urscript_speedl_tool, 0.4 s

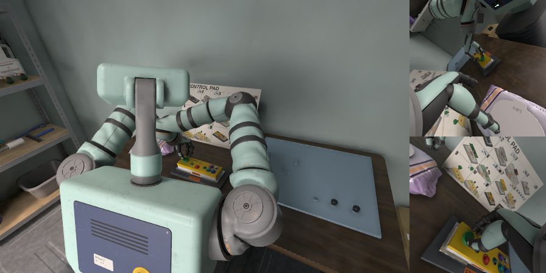R -130 514 706, -1 100 -2, 65 3 76, 16, tips 13 25 105, 18 53 106, 3 54 106. L -285 464 864, 0 100 0, -88 0 47, 81, tips 13 10 103, 18 -89 104, 3 -90 105. Base. Camera 1342, -5 52 85, 100 9 0

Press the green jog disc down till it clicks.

speedl(in_tool([0.001, -0.006, -0.001, -0.03, 0.00, 0.00]), a=5) # right
rq_move(223) # right
set_thumb([0.001, 0.016, 0.002]) # right
set_index([0.002, -0.017, 0.002]) # right
set_middle([0.000, -0.024, 0.002]) # right
speedl(in_tool([0.000, 0.000, 0.000, 0.00, 0.00, 0.00]), a=5) # left
rq_move(0) # left
set_thumb([0.000, 0.000, 0.000]) # left
set_index([0.000, 0.000, 0.000]) # left
set_middle([0.000, 0.000, 0.000]) # left
set_base([0.000, 0.000, 0.000])
